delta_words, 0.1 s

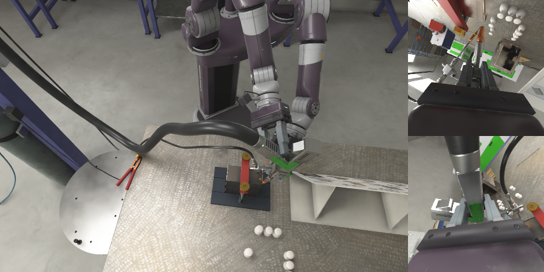R 165 588 305, 6 25 -97, -72 69 13, 38. L 189 719 301, -45 42 -79, 89 24 -38, 21. Base. Camera 953, -3 85 52, 100 3 0

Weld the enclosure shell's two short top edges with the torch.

R up 3 away 1 tipnear 1 tipleft 1 close 10 L away 1 tipaway 0 close 21 B500500500
